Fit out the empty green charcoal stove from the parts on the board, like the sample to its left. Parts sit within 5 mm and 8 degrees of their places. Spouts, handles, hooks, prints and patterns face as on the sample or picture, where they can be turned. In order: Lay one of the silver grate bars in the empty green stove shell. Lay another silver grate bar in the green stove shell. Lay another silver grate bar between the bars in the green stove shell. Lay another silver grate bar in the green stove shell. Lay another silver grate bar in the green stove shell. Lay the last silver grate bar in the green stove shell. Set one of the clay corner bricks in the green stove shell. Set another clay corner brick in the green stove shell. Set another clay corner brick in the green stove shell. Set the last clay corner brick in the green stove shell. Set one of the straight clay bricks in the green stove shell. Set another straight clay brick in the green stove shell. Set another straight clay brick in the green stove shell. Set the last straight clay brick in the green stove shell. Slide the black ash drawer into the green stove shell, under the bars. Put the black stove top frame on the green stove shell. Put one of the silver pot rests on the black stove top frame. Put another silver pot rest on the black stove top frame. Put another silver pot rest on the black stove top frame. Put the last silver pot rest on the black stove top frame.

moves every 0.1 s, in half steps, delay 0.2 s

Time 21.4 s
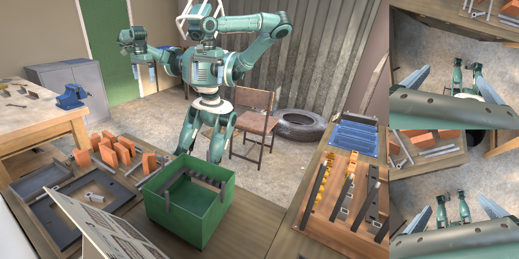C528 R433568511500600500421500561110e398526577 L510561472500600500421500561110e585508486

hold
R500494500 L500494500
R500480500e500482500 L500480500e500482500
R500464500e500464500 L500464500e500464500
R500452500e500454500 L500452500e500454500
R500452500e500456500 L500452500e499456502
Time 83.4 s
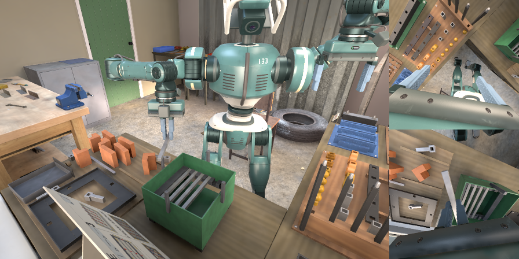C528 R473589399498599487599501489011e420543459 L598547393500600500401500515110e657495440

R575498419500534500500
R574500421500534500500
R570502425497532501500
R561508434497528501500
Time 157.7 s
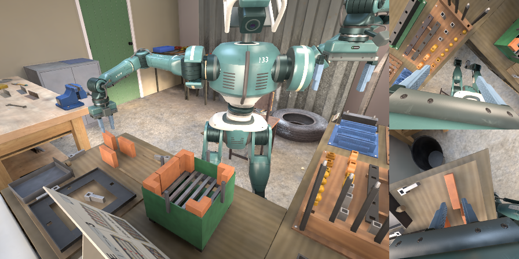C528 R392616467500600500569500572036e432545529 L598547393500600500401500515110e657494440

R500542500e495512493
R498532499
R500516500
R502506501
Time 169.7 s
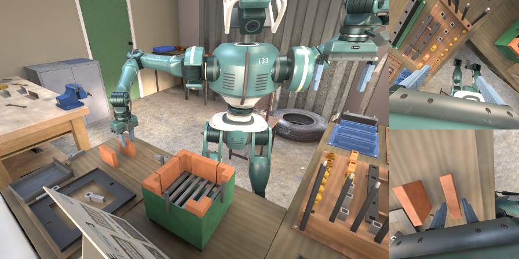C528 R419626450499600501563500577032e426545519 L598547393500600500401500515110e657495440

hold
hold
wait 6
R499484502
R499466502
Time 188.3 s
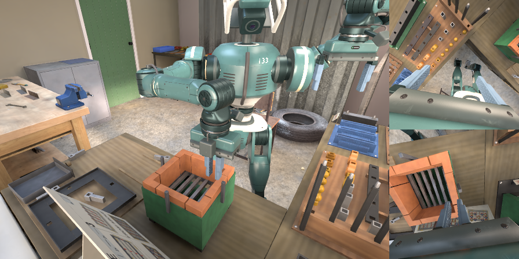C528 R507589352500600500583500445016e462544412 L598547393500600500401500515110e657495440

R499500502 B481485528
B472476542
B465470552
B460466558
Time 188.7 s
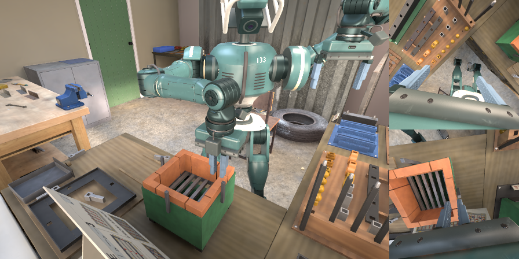C528 R511590355500600500586500449016e463544413 L600548401500600500401500510110e656495448

B459465561
B460466560
B464470554
B470475544
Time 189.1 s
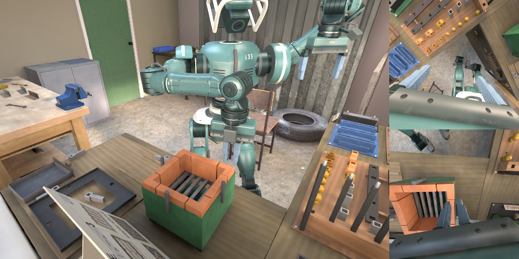C528 R522590369500600500594500465016e464544416 L601547429500600500400500493110e650495484

B478482531
B488490517
hold
hold
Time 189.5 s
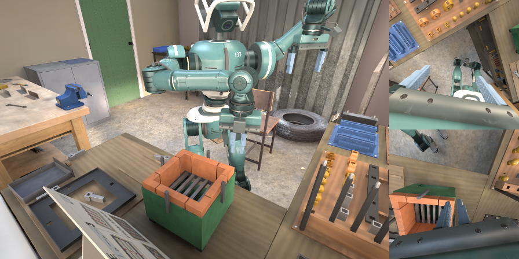C528 R528589379500600500597500476016e465544420 L599547448500600499402500481110e640495511

hold
hold
hold
hold
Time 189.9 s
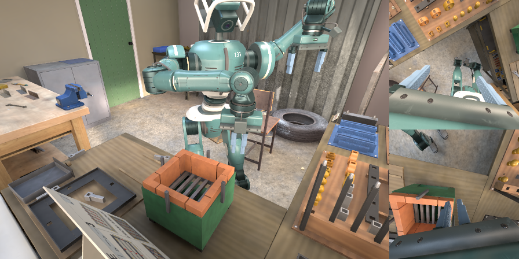C528 R528590379500600500597500476016e465544420 L600547448500600500402500481110e639495513

hold
R486500502502494501500
R468500507503484499500
R438500512505470498500
R413500518507458499500
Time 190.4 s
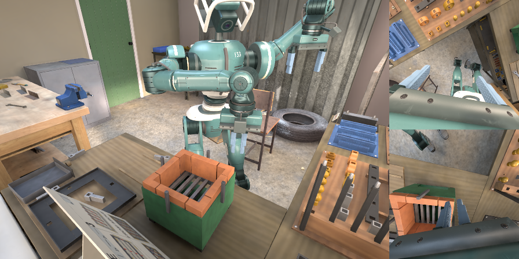C528 R527590379500600500597500478016e465544420 L600547448500600500402500481110e639495513

R399500520511450501500
R394500521511446501500
R391502522511446501500
R388502523510446503500
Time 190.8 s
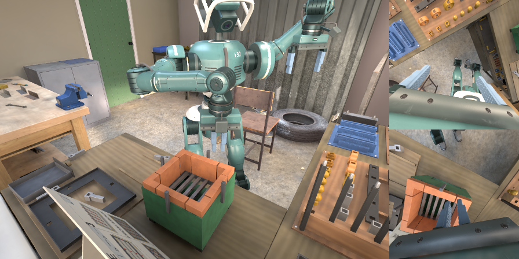C528 R511590383499600505600500506016e450545423 L599547448500600500402500481110e639495513

R387500521511446505500
R388500519510446507500
R388502519510446507500e438484541
R390504520508446506500e441478543
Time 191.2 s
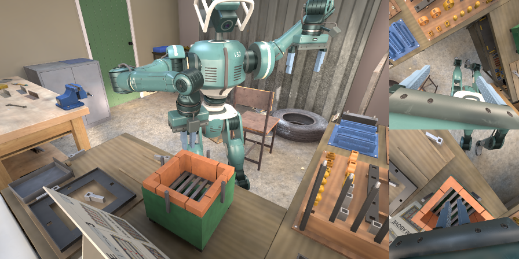C528 R487590387494599511590500544016e433546429 L599547448500600500402500481110e639495513

R388508519508446506500
R388516519507446508500
R388524519506446510500
R392528516505446509500
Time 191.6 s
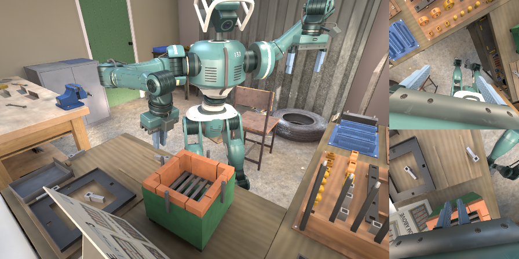C528 R464591391485598513566500575016e420544439 L600547448500600500402500481110e639495513

R390530515505446509500
R392530516504448511500
R393532514502448510500
R393532514502448510500
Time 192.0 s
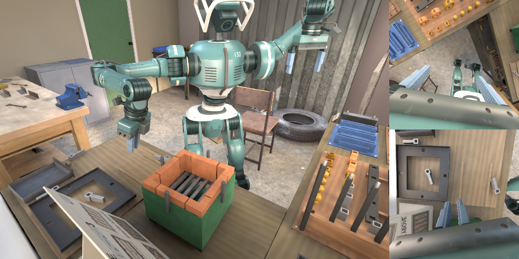C528 R443596395475596509537500593016e409547451 L599547448500600500402500481110e639495513

R393532514499448511500
R393532514499446511500
R393530514499446511500
R395530513497446510500
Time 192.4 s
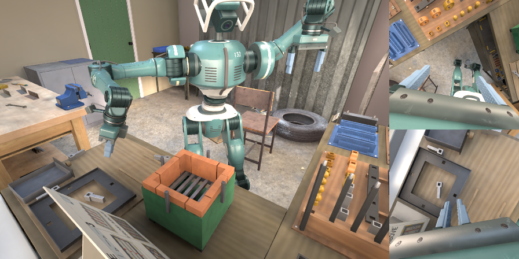C528 R417603398466594498495500600016e400549466 L599547448500600500402500481110e639495513

R395530513496448509500
R395530513496448509500
R395532511496446509500
R399532511494448508500e492498561
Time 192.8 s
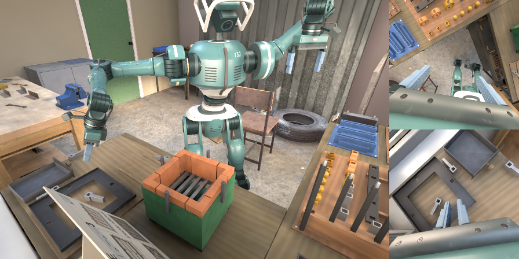C528 R394610401463591482458500591016e395549483 L599547448500600500402500481110e639495513

R408530511493452505500e497500547
R421528510493458505500e498502532
R443526508496470505500e498500517
R465526503496482503500e498500504
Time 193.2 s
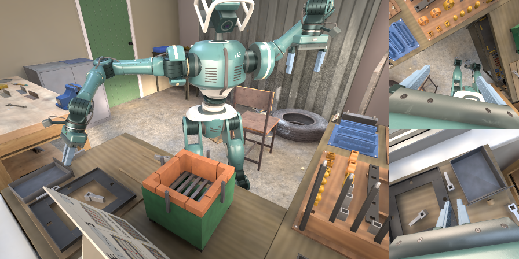C528 R373617404468588466428500569016e394549495 L599547448500600500402500481110e639495513

R484520501499490502500e499500497
R496514500e497500496
Re499500497
hold
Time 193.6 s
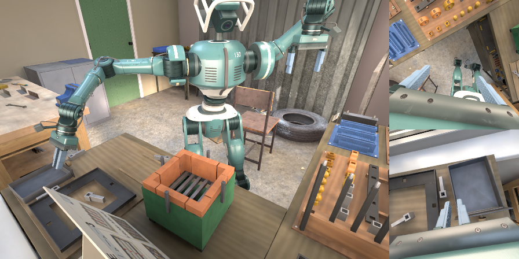C528 R364622405471587459418500557016e394549497 L599547448500600500402500481110e639495513

hold
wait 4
R501500498
hold
hold
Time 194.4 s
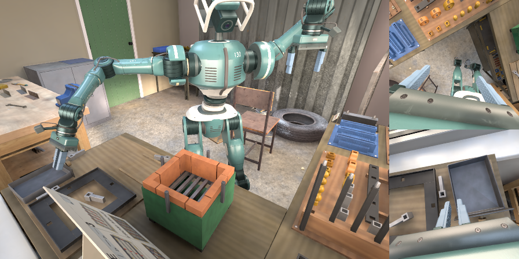C528 R364623405471587459418500557016e394549497 L599547448500600500402500481110e639495513

hold
R500512500
R501528498
R501546498
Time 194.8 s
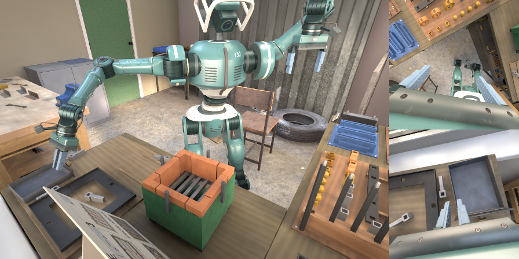C528 R364623405471587459418500557016e394549496 L599547448500600500402500481110e639495513

R500556500
R501552503
R501540503
R500524500498500499500
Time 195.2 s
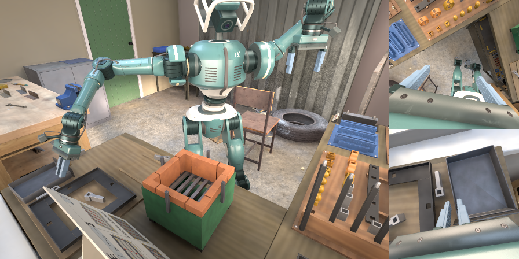C528 R364633404471587459418499557016e394549492 L599547448500600500402500481110e639495513

R500514500
hold
hold
hold
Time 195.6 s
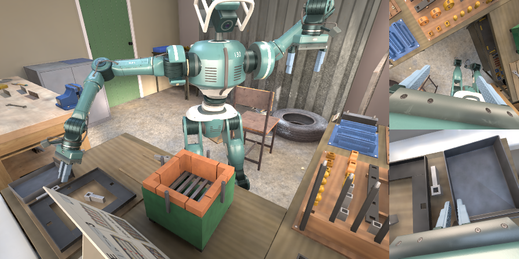C528 R364638404472586458418500557016e394550489 L599547448500600500402500481110e639495513

R500500500500500500485
hold
hold
hold
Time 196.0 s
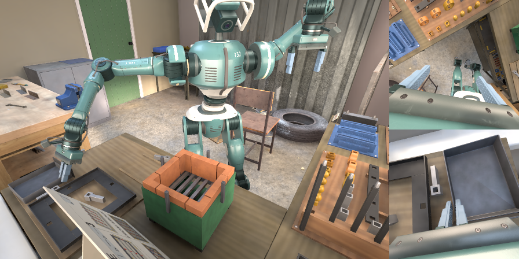C528 R364638404472586458418500557005e394550489 L599547448500600500402500481110e639495513

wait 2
R501484498
R501466498500500500500
R503434499e498498535
R514412498e499498542
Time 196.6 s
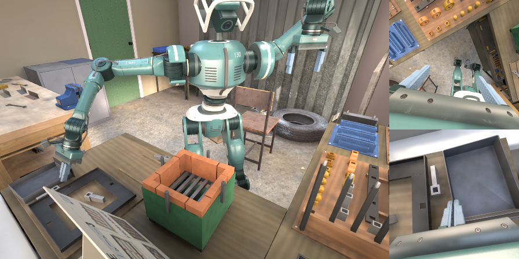C528 R364638405471586459417500557003e394550490 L599547448500600500402500481110e639495513

R543416494e499500538
R573434491
R597450489
R605458489
